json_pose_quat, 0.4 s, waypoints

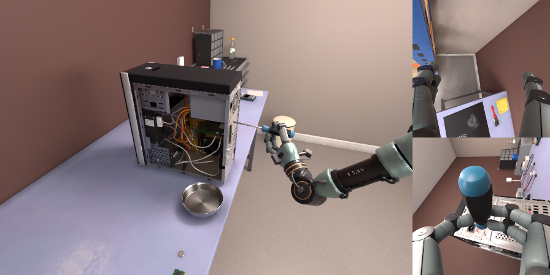R 258 -686 279, 54 -79 29, 11 -28 -96, 17, tips 0 -17 128, 12 18 130, -12 16 129. L 462 639 677, 47 49 -73, 88 -20 43, 126, tips 0 75 145, 12 -74 147, -12 -74 147. Camera 250 -22 631, 29 -80 -52, -94 -34 1
{"right": {"position": [0.258, -0.686, 0.279], "rotation": [0.212, -0.197, 0.563, -0.774], "gripper": 0.017, "thumb": [0.000, -0.017, 0.128], "index": [0.012, 0.018, 0.130], "middle": [-0.012, 0.016, 0.129]}, "left": {"position": [0.462, 0.639, 0.677], "rotation": [0.020, -0.685, -0.630, -0.365], "gripper": 0.126, "thumb": [0.000, 0.075, 0.145], "index": [0.012, -0.074, 0.147], "middle": [-0.012, -0.074, 0.147]}}

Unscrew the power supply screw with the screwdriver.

{"right": {"position": [0.265, -0.685, 0.279], "rotation": [0.212, -0.198, 0.563, -0.774], "gripper": 0.002, "thumb": [0.000, -0.005, 0.122], "index": [0.012, 0.006, 0.126], "middle": [-0.012, 0.006, 0.124]}, "left": {"position": [0.461, 0.639, 0.677]}}
